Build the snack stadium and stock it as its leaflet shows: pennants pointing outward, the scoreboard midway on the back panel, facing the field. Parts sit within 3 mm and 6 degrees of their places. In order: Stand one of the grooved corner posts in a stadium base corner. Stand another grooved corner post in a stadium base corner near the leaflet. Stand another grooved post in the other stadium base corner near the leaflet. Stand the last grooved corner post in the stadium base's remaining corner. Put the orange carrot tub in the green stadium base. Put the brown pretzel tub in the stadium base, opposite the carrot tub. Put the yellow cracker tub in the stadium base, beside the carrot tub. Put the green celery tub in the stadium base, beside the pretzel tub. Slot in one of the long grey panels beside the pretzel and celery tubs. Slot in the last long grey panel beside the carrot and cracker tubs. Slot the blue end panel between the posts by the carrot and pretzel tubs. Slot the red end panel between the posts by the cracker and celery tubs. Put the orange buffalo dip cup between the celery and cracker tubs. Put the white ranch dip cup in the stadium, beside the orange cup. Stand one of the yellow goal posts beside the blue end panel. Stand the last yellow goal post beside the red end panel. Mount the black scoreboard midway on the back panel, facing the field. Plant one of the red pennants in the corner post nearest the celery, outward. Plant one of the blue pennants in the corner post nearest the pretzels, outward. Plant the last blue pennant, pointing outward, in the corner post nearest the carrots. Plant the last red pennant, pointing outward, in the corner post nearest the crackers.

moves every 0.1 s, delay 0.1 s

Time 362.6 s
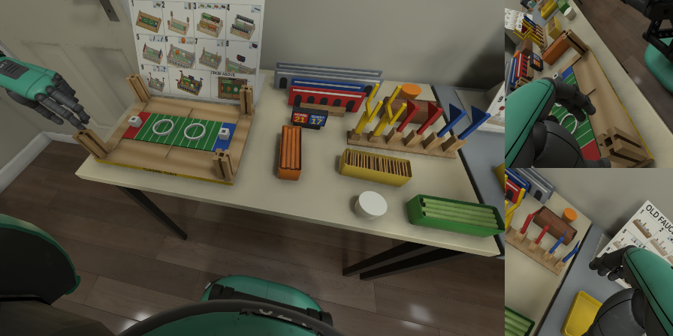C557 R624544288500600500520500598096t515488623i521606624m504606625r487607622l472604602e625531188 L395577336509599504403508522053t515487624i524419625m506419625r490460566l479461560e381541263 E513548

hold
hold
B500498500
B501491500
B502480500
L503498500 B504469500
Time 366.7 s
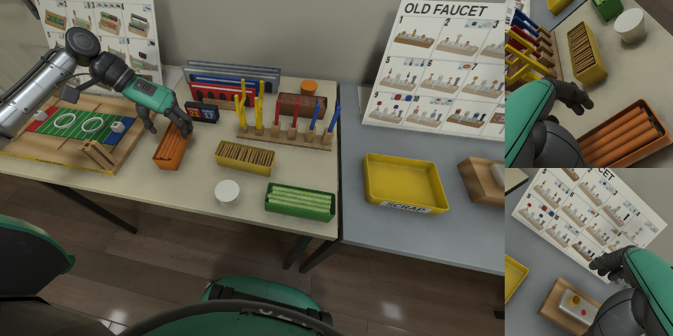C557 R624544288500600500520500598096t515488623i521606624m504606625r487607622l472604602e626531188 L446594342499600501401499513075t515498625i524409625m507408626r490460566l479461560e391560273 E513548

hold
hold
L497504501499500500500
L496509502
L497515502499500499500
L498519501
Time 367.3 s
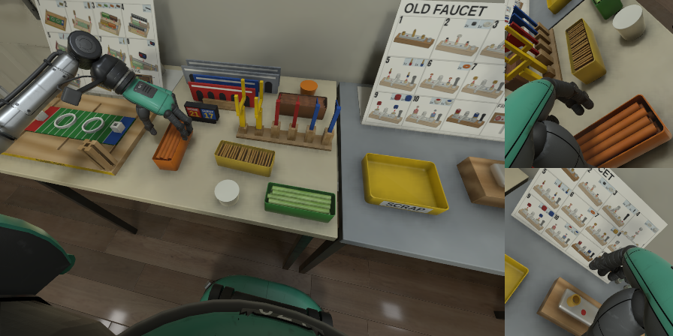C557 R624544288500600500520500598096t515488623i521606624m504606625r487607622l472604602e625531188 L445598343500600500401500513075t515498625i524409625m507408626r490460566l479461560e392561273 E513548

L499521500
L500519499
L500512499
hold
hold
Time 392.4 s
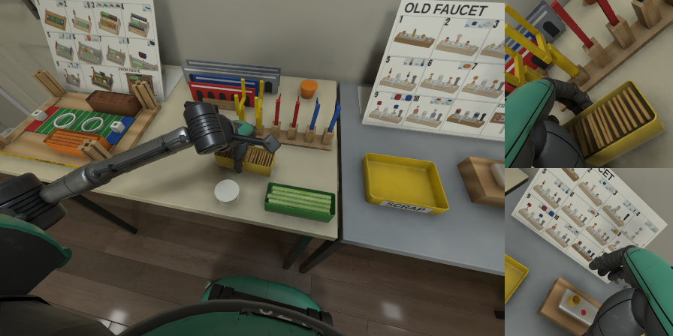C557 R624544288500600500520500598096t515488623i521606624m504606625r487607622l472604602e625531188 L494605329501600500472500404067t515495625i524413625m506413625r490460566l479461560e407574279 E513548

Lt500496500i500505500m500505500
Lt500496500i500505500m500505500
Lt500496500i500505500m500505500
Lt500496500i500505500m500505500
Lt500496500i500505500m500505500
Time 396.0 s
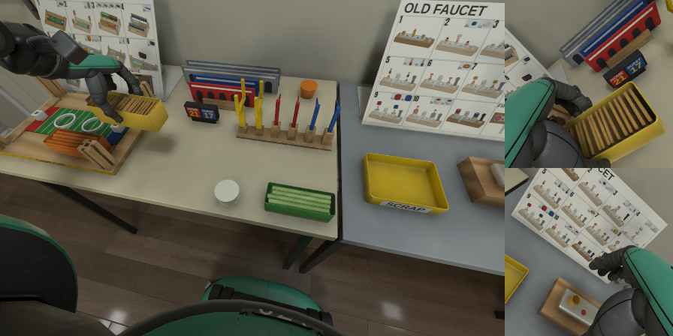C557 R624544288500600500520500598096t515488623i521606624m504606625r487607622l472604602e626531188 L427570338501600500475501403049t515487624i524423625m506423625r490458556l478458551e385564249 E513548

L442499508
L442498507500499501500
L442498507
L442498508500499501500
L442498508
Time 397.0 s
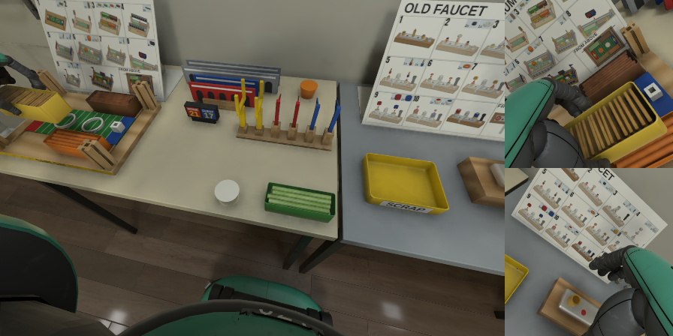C557 R624544288500600500520500598096t515488623i521606624m504606625r487607622l472604602e626531188 L367570345501600499477500403049t515487624i524423625m506423625r490458556l478459551e382556252 E513548

L444502508
L452512507501498501500
L462525505
L477538503
L489544501
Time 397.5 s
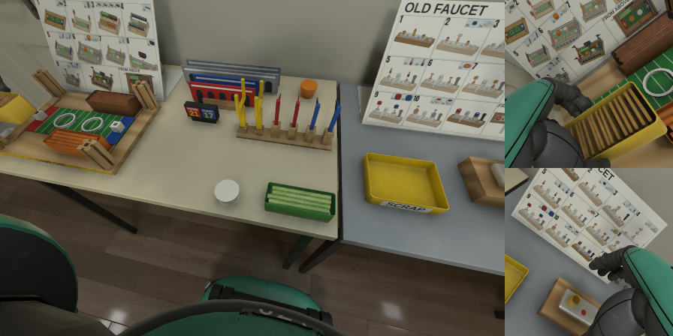C557 R624544288500600500520500598096t515488623i521606624m504606625r487607622l472604602e626531188 L344574348501600500479500402049t515487624i524423625m506423625r490458556l478458551e380546257 E513548

L498541500
L500533500e502511499
L500519500
L500507500500500500500
hold
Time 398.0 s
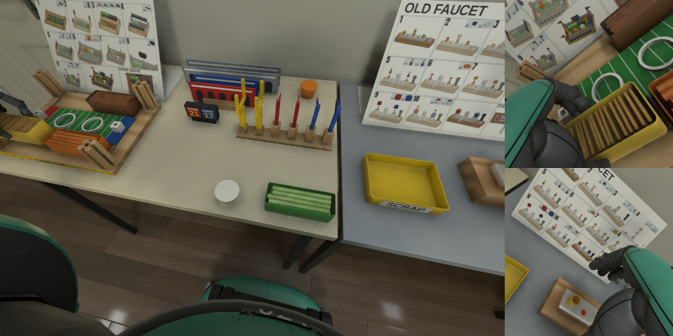C557 R624544288500600500520500598096t515488623i521606624m504606625r487607622l472604602e626531188 L342593349500600500480500402049t515487624i524423625m506423625r490458556l478458551e382551258 E513548

hold
L500504500
L500509500501501500500
L500511500
L500509500
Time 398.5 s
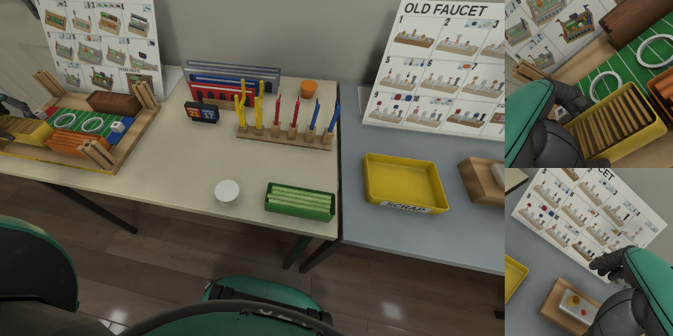C557 R624544288500600500520500598096t515488623i521606624m504606625r487607622l472604602e626531188 L342595349501600501479501402049t515487624i524423625m506423625r490458556l478458551e382553258 E513548

L500507500
L500506500
L500506500
L501506500
L501504500500500499500
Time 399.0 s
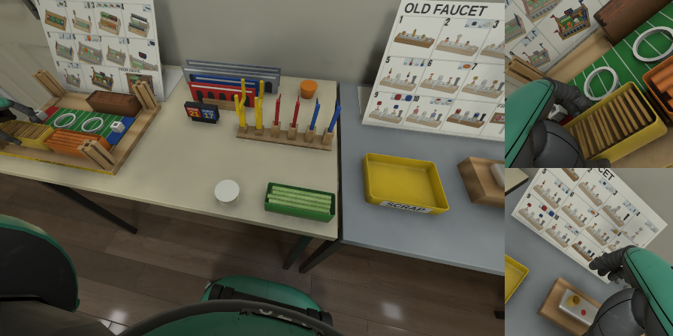C557 R624544288500600500520500598096t515488623i521606624m504606625r487607622l472604602e626531188 L342599349501600501479501402049t515487624i524423625m506423625r490458556l478458551e383554259 E513548

L500501500
hold
hold
hold
hold
Le504507502
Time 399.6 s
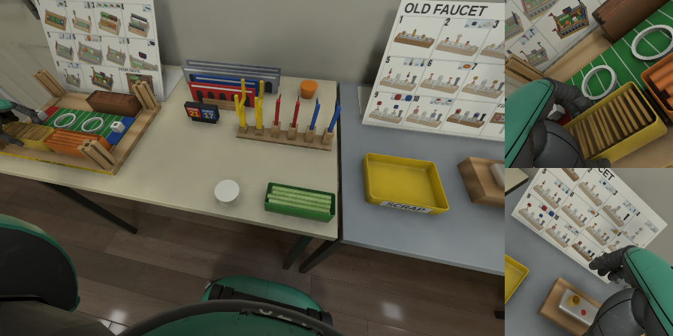C557 R624544288500600500520500598096t515488623i521606624m504606625r487607622l472604602e626531188 L342600349502600501479501402049t515487624i524423625m506423625r490458556l478458551e383554259 E513548

L500500500t501483498i499509499m500509498r500499500
Lt500494500i500503500m500503500e505508504
L500500500t500501500i500499500m500499500r500501500
Lt500501500i500499500m500499500r500501500
L500499500t500501500i500498500m500498500
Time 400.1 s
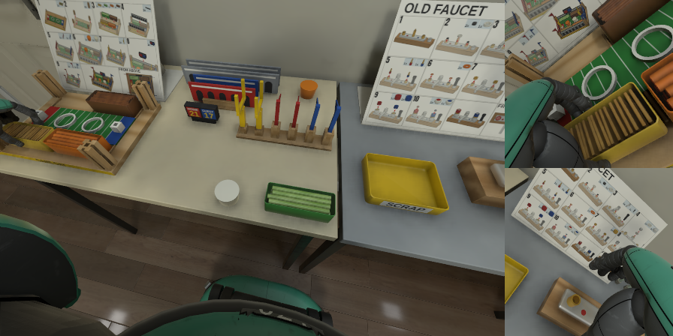C557 R624544288500600500520500598096t515488623i521606624m504606625r487607622l472604602e626531188 L342600349502600501479501402052t514489625i524422626m506422626r490458556l478459551e385557261 E513548

L500498500t500502500i500498500m500498500
L500496500t500505500i500493500m500493500r500500501l500501501
L500486500t500510500i500489500m500489500r500502503l501503503
L500474500t501508500i500489500m500489500r500501506l500502505
L502462500t501504500
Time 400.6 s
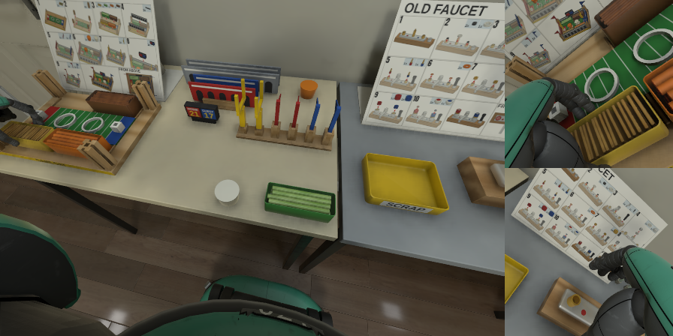C557 R624544288500600500520500598096t515488623i521606624m504606625r487607622l472604602e626531188 L342595349502600501479501402071t515497625i524411626m506411626r490460559l479461554e384555260 E513548

L506456500r500500503l500500502
L519458499r500500502l500499503
L534467497500500500500r500500502
L548480495
L555490494r500500502l501500501
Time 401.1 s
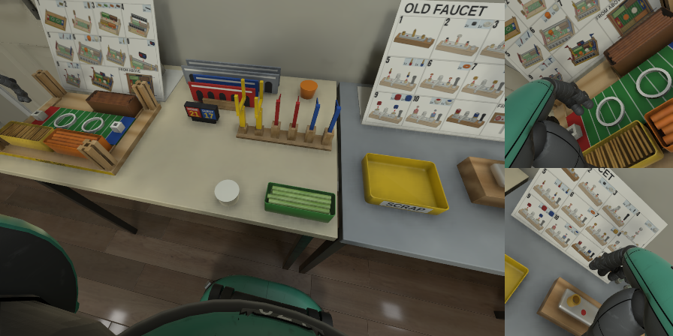C557 R624544288500600500520500598096t515488623i521606624m504606625r487607622l472604602e626531188 L354577348501600501479502402075t515498625i524408626m506408626r490460564l478460558e383557255 E513548

L559497494r500500502
L559498494l501500501
L560498494l500501501e506515488
L560497495
L560498495
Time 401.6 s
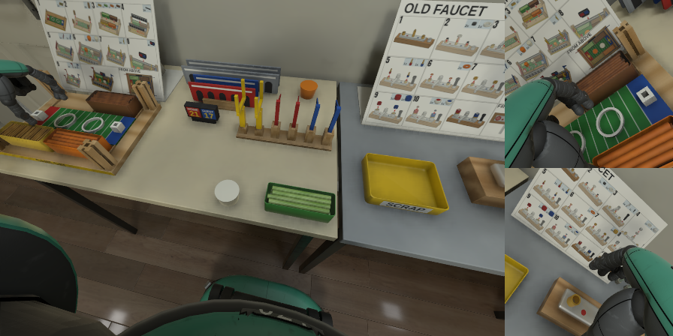C557 R624544288500600500520500598096t515488623i521606624m504606625r487607622l472604602e626531188 L381575345500600501479501402075t515498625i524408626m506408626r490460566l479461559e386566249 E513548

L560498495
L560498494
L560498494
L560497495
L559497495e496492509
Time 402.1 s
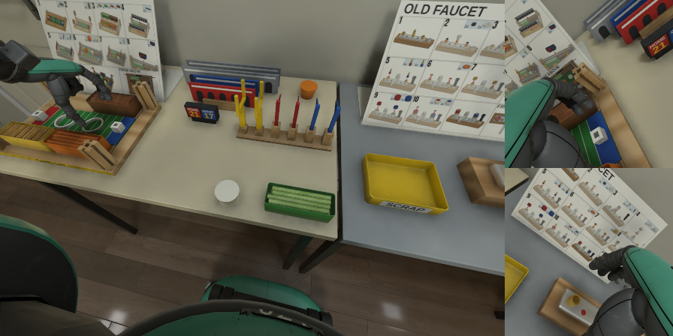C557 R624545288500600500520500598096t515488623i521606624m504606625r487607622l472604602e625531188 L415574342501600501479501402075t515498625i524408626m506408626r490460566l478461559e388569249 E513548

L559497495
L560497495
L560496495
L559496494
L556497494
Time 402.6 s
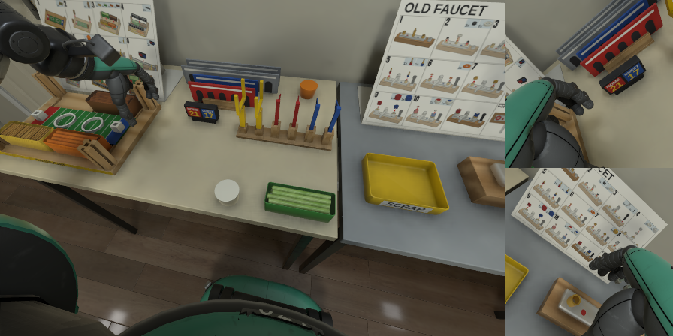C557 R624544288500600500520500598096t515488623i521606624m504606625r487607622l472604602e626531188 L445573339500600500479500402075t515498625i524408626m506408626r490460566l479461559e385558259 E513548

L553497494
L553497491
L556497488
L557497482
L556496479
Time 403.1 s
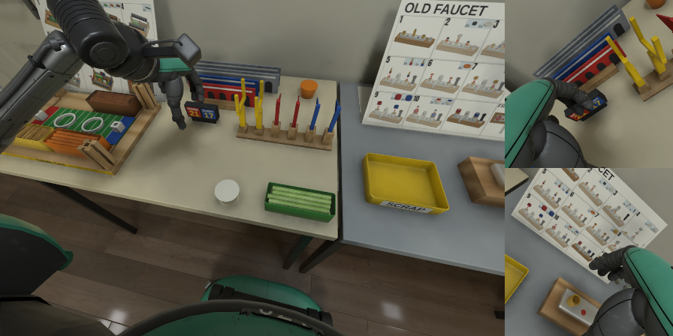C557 R624544288500600500520500598096t515488623i521606624m504606625r487607622l472604602e626531188 L470572335501600500479500402075t515498625i524408626m506408626r490460566l478461559e393560274 E513548

L554496474
L552496471e542505532
L550496467e537491532
L548496465e535481533
L546497463e538478532
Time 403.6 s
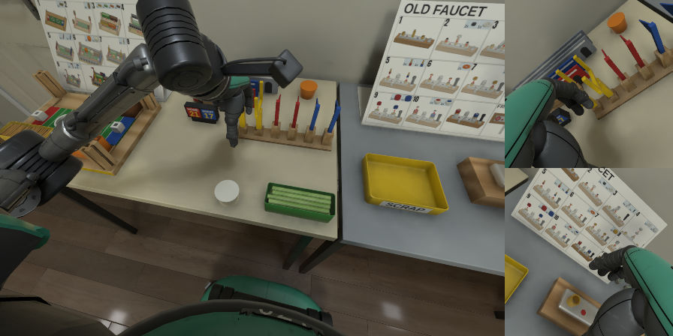C557 R624545288500600500520500598096t515488623i521606624m504606625r487607622l472604602e626531188 L499570319501600501479501402075t515498625i524408626m506408626r490460566l478461559e418563296 E513548

L546498462e543476530
L546499462e547471527
L544501462e548466523
L537512468e538468516
L527528476e525475509
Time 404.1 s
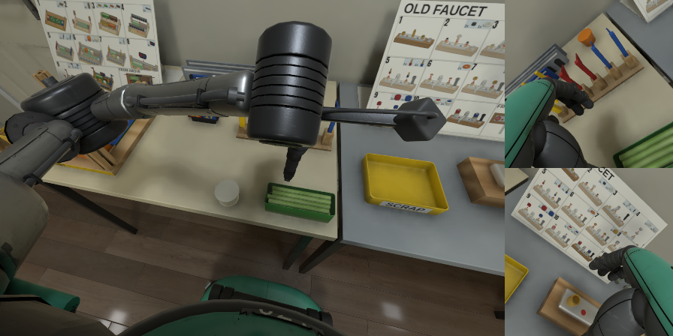C557 R624545288500600500520500598096t515488623i521606624m504606625r487607622l472604602e625531188 L521572300500600501480501402075t515498625i524408626m506408626r490460566l479461559e441548309 E513548

L515540486499501499500e510480505
L505545494e500486503
L500542499e496498500
L499535500e497509497
L500522499e498509498
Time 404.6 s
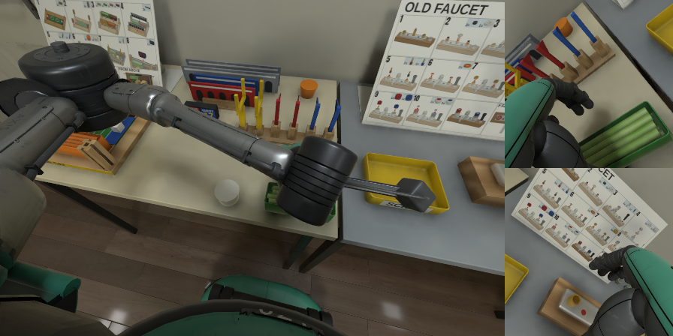C557 R624544288500600500520500598096t515488623i521606624m504606625r487607622l472604602e625531188 L525592297501600501479501402075t515498625i524408626m506408626r490460566l479461559e443543310 E513548

L500510499500500500500
hold
hold
L500510502
L500521502
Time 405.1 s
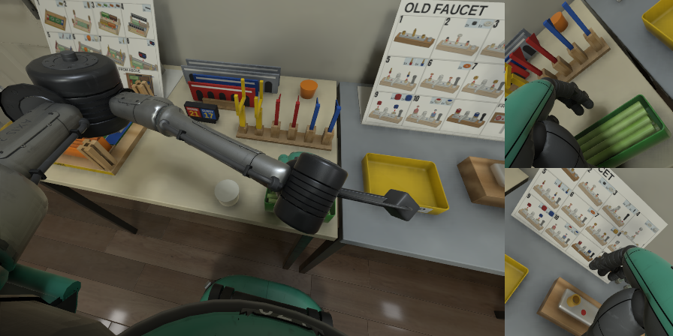C557 R624544288500600500520500598096t515488623i521606624m504606625r487607622l472604602e625531188 L525596297501600501479501402075t515498625i524408626m506408626r490460566l479461559e443545309 E513548

L499527501499499500500
L499524500
L500515500
hold
hold
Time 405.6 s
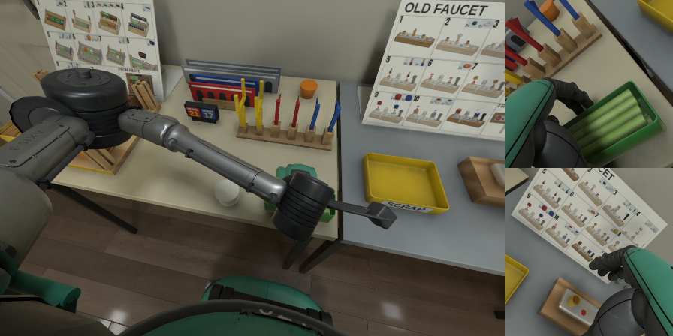C557 R624544288500600500520500598096t515488623i521606624m504606625r487607622l472604602e625531188 L525606297501600500480500402075t515498625i524408626m506408626r490460566l479461559e442550308 E513548

hold
Lt500496500i500504500m500505500
hold
Li500504500m500505500
Lt499497500i500504500m500505500
Lt499497500i500504500m500505500
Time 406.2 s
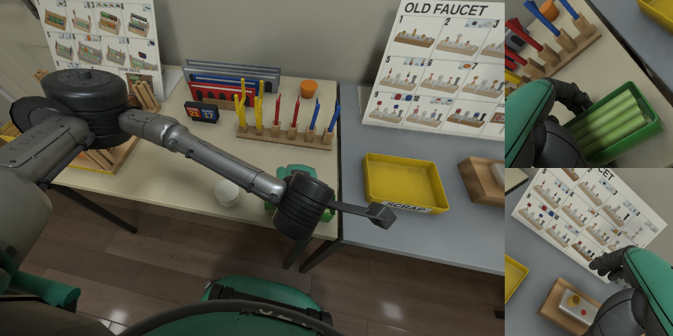C557 R624544288500600500520500598096t515488623i521606624m504606625r487607622l472604602e625531188 L525605297501600500480500402067t516494625i524412626m506413626r490460566l479461559e442550308 E513548

Lt500497500i500504500m500505500
Lt500497500i500505500m500505500
Lt500497500i500505500m500505500
Lt500497500i500505500m500505500
Lt500496500i500505500m500501500
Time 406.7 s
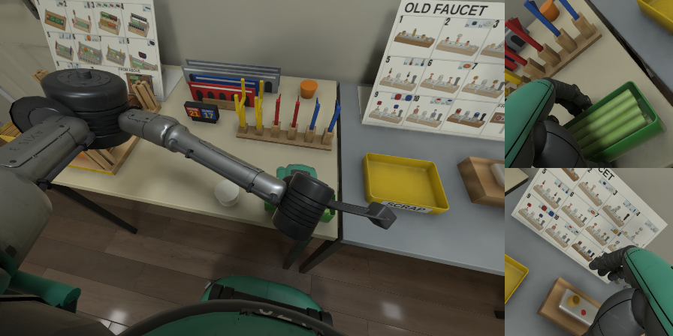C557 R624544288500600500520500598096t515488623i521606624m504606625r487607622l472604602e625531188 L525605297501600500480500402055t515490625i524420626m506421626r490460566l479461559e442550308 E513548

Lt500496500i500505500
Lt500501500i500502500
Lt500493499i500504499m500505498
Lt501484498i499508499m500509498r500500497l501500497
Lt502477496i499511498m500512497
hold
L500494500t501477496i499512498m500512497r500500497l501499497
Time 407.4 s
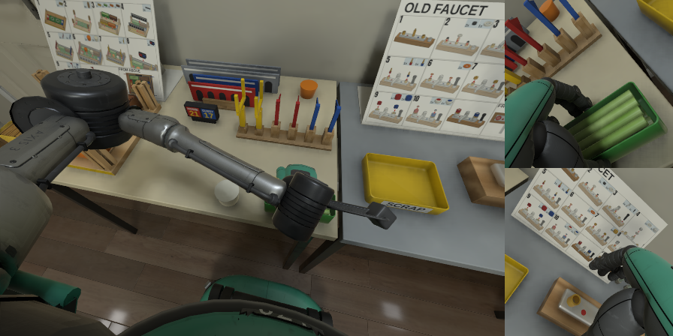C557 R624544288500600500520500598096t515488623i521606624m504606625r487607622l472604602e625531188 L525606297501600500480500402049t515487624i524423625m506423625r490460563l479461557e442550308 E513548

L500484500e500490502
L500473501r500500497e500486503
L500466501r500500497l500500498e500484503
L500467500e500487503
L500470500r499499497l500500498e501488503
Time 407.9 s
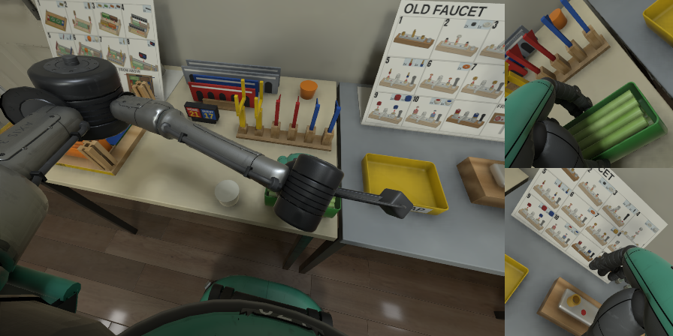C557 R624545288500600500520500598096t515488623i521606624m504606625r487607622l472604602e625531188 L525593298501600500480500402049t515487624i524424625m507423625r491460559l479460553e442544310 E513548

L500480499
L500490500
Lt502477496r500499499l500499499
hold
hold
Lr500499499l500499499
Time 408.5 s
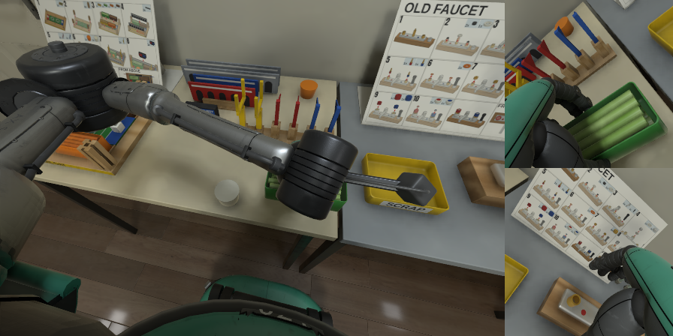C557 R624544288500600500520500598096t515488623i521606624m504606625r487607622l472604602e625531188 L525588297501600500480500402049t515487624i524424625m507423625r490458556l478458551e443542310 E513548

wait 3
B502503500
B506513500
B512527500
B517540500
B522549501
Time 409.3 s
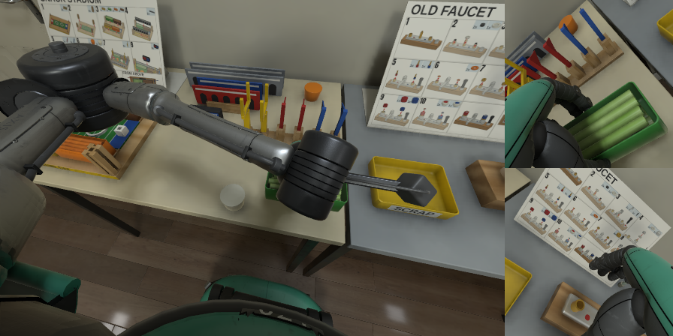C556 R623545288500600501520499598096t515488623i521606624m504606625r487607622l472604602e624531188 L525588298500600500480500402049t515487624i524424625m507424625r490458556l478458551e442542311 E513548

B524555501
B524555500
B522550500
L501499498 B519541500
B513529500
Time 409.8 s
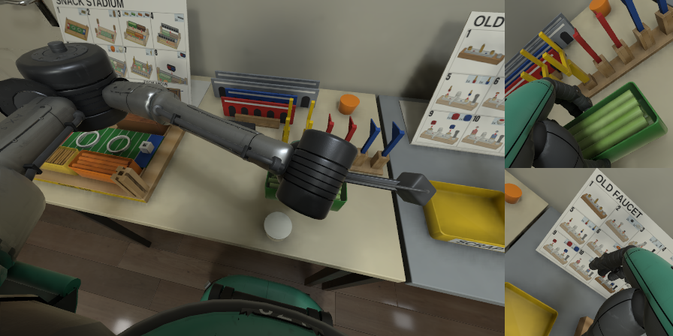C557 R624544288501600500520500598096t515488623i521606624m504606625r487607622l472604602e626530187 L525588297501600500480500402049t515487624i524424625m507424625r490458556l478458551e444542309 E513548

B507515500
hold
hold
hold
hold
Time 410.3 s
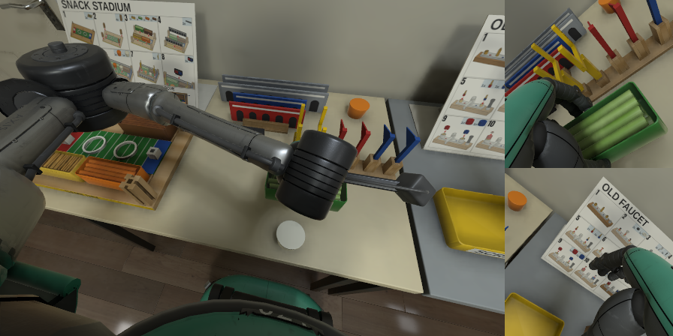C557 R623545288500600500520500598096t515488623i521606624m504606625r487607622l472604602e625531188 L525588297501600500480500402049t515487624i524424625m507424625r490458556l478458551e442542310 E513548

hold
hold
hold
hold
hold
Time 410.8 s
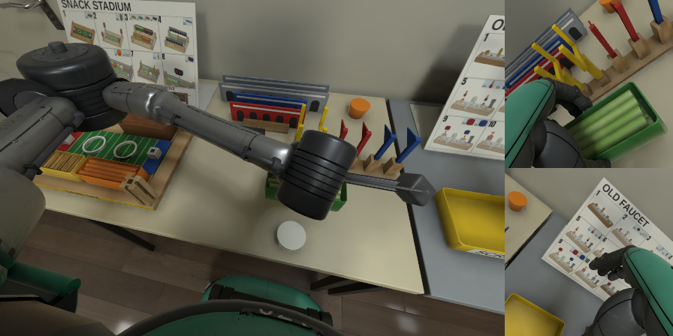C557 R624544288500600500520500598096t515488623i521606624m504606625r487607622l472604602e625531188 L525588297501600500480500402049t515487624i524424625m507424625r490458556l478458551e443542310 E513548

hold
L499487500e501490501
L499474501e500482502
L496463504e495478502
L489463509e485481500
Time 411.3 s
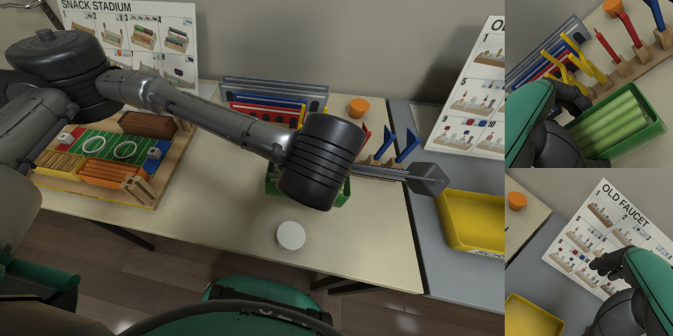C557 R624544288500600500520500598096t515488623i521606624m504606625r487607622l472604602e625531188 L525582298501600500480500402049t515487624i524424625m507424625r490458556l478458551e443539310 E513548

L476470519
L465481529
L457491534
L455496536
L455498536
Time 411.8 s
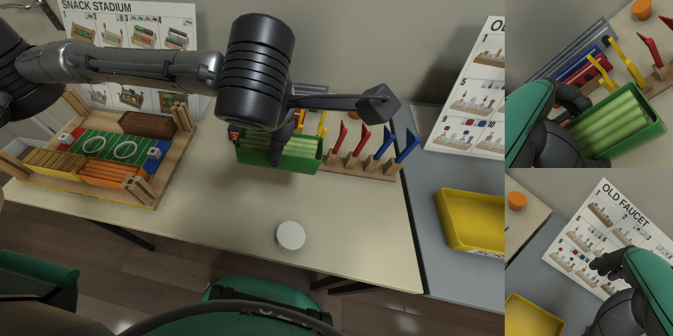C557 R624545288500600500520500598096t515488623i521606624m504606625r487607622l472604602e626531188 L507571312501600500480500402049t515487624i524424625m507424625r490458556l478458551e418533304 E513548

L455498536e447497469
L454499536e454496467
L454499537e459497466
L455499537e465499467
L455498537e472498469
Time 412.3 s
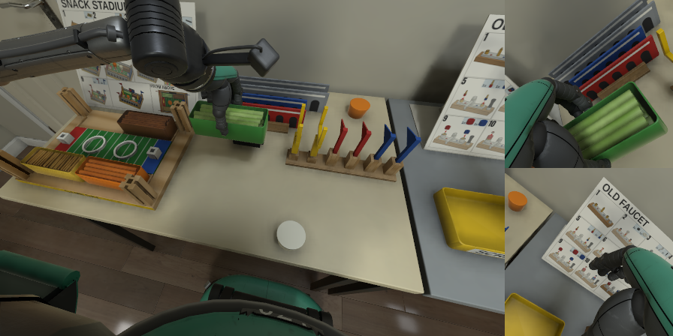C557 R624544288500600500520500598096t515488623i521606624m504606625r487607622l472604602e625531188 L486570328501600499480500402049t515487624i524424625m507424625r490458556l478458551e398532291 E513548

L455498536e477498472
L455498536e480498474
L455498536
L454498536
L453499534
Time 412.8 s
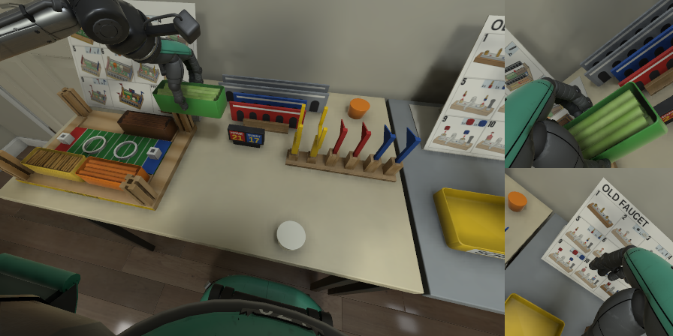C557 R624544288500600500520500598096t515488623i521606624m504606625r487607622l472604602e626531188 L461570349501600499480500402049t515487624i524424625m507424625r490458556l478458551e386532276 E513548

L452498532
L450498529
L448499525501500501500
L446498520
L445497516
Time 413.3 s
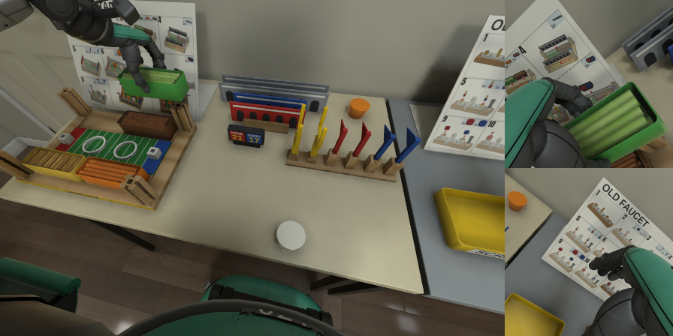C557 R624544288500600500520500598096t515488623i521606624m504606625r487607622l472604602e626531188 L435569363501600500479500402049t515487624i524424625m507424625r490458556l478458551e383531269 E513548

L443498511
L442499506
L442498502
L443498499
L443499498
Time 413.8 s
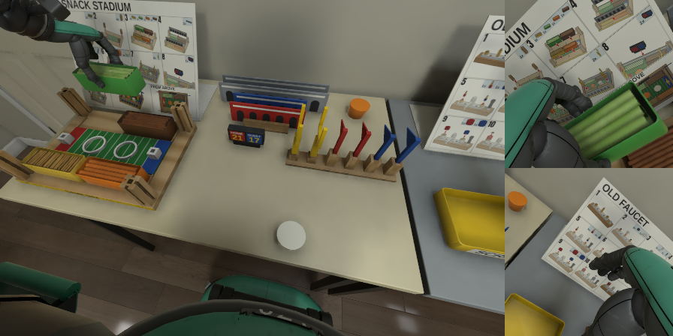C557 R624544288500600500520500598096t515488623i521606624m504606625r487607622l472604602e626531188 L405569366501600500479501402049t515487624i524424625m507424625r490458556l478458551e379530261 E513548

L445503498
L454516498
L466530498
L482541499
L494543499
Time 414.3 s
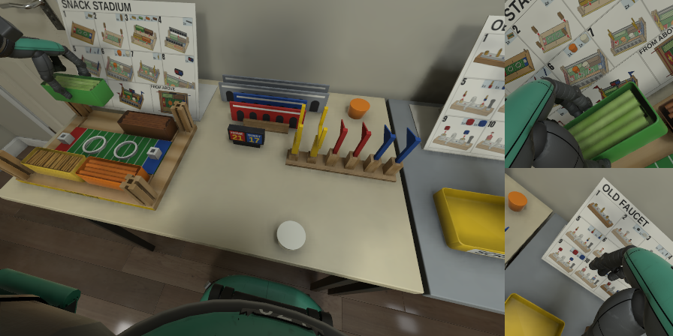C557 R624544288500600500520500598096t515488623i521606624m504606625r487607622l472604602e626531188 L385580365501600500479501402049t515487624i524424625m507424625r490458556l478458551e379530258 E513548

L500539499
L500530499
L500517499
hold
hold
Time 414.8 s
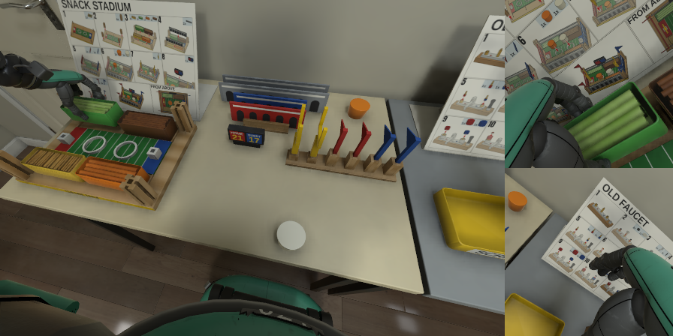C557 R624544288500600500520500598096t515488623i521606624m504606625r487607622l472604602e626531188 L385593365501600500480501402049t515487624i524424625m507424625r490458556l478458551e379531259 E513548

hold
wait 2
L501504501
L501508501499500499500
L501510501
L500508501
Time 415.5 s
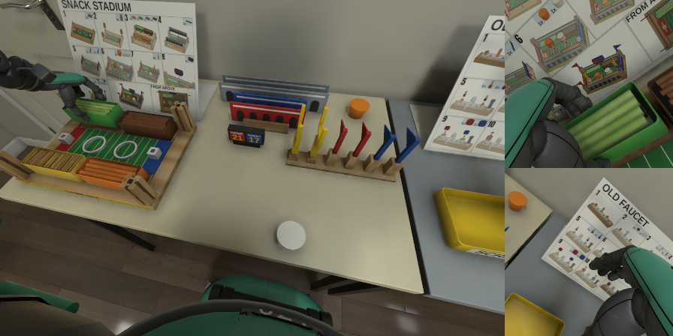C557 R624544288500600500520500598096t515488623i521606624m504606625r487607622l472604602e626531188 L385595365502600500480500402049t515487624i524424625m507424625r490458556l478458551e379532260 E513548

L500507500
L500507499
L500507499
L500506500
L500504500
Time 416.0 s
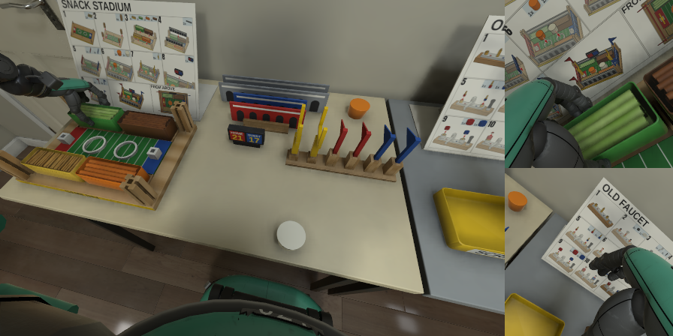C557 R624544288500600500520500598096t515488623i521606624m504606625r487607622l472604602e626531188 L385599366502600500480500402049t515487624i524424625m507424625r490458556l478458551e380533261 E513548

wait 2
Lt502483498i499509499m499509499r500499500
L500500500t501494500i500503500m500503500
Lt500501500i500499500m500499500r500501500
Lt500501500i500499500r500501500
L500499499t500501500i500498500m500498500
L500496500t500502500i500498500m500498500
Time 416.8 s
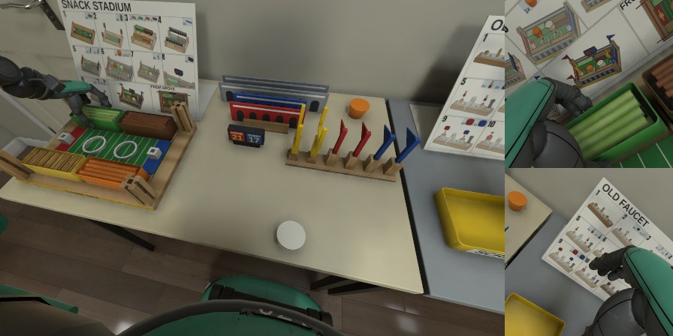C557 R624544288500600500520500598096t515488623i521606624m504606625r487607622l472604602e625531188 L385600366502600500480500402053t515490624i524422626m507422625r490458556l478458551e379533261 E513548

L500488500t500505500i500493500m500493500r500500501l500501501
L500480500t500509500i500488500m500488500r500501504l501503503
L500476500i500489500m500489500l500501504
L500477500t500504500r500501507l500501503
L500485500l500500505
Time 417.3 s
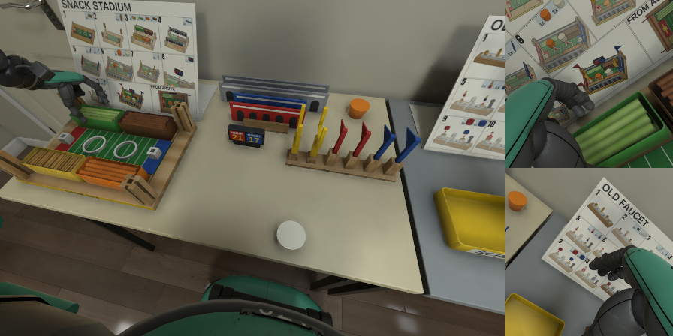C557 R624544288500600500520500598096t515488623i521606624m504606625r487607622l472604602e625531188 L385591366502600500480500402074t515498625i524409626m507409625r490459561l478460554e379531260 E513548

hold
Lr500500502l501500504
Lr500500502
L500498500t500498500i500502500m500503500
L501488500t500492500i500508500m500508500
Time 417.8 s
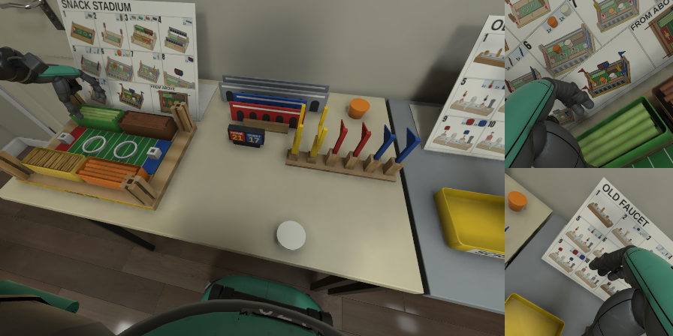C557 R624544288500600500520500598096t515488623i521606624m504606625r487607622l472604602e626531188 L385590366502600500480500402074t515498625i524409626m507409625r490460566l479461559e379531260 E513548

L502475500t500488500i500511500m500512500
L510465497t500489500i500511500m500512500
L522463493t500490500i500511500m500512500
L536474487t500490500i500512500m500512500
L546487483t500491500i500513500m500511500
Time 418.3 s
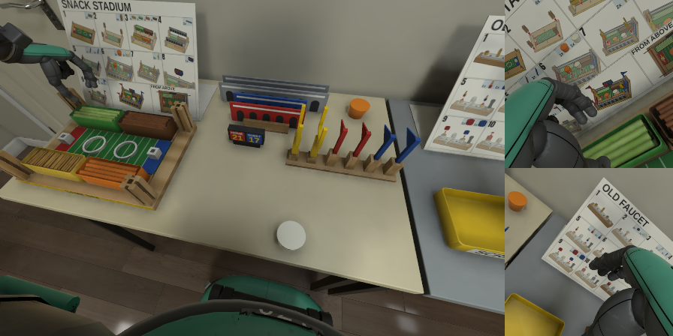C557 R624544288500600500520500598096t515488623i521606624m504606625r487607622l472604602e626531188 L391576364502600500480500402044t515484625i524424626m507425626r490460566l479461559e378529257 E513548

L553496482t500490500i500506500m500506500
L554498483t500500499m500501500
L555499486500500499500t500494499i499505499m499505499r500500499
L556500490t500499500i500502500m500502500r499500500
L557500497t500497501m500501500
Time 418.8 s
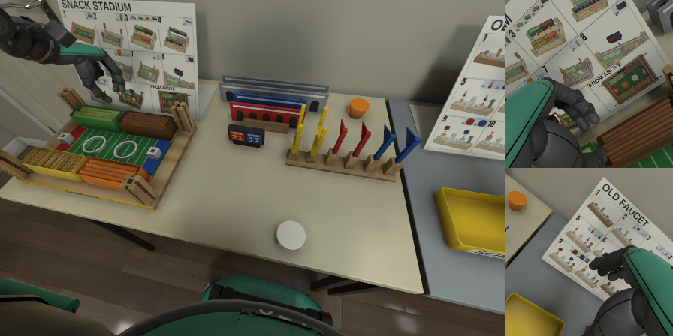C557 R624544288500600500520500598096t515488623i521606624m504606625r487607622l472604602e626531188 L421574355502600500480500402023t515474624i524436625m506436625r490460565l479461559e378528255 E513548

L557500503t500498500i500501500m500501500
L557500509i500499500m500499500
L556500514e518512542
L554500519501500500500i500499500
L552499523
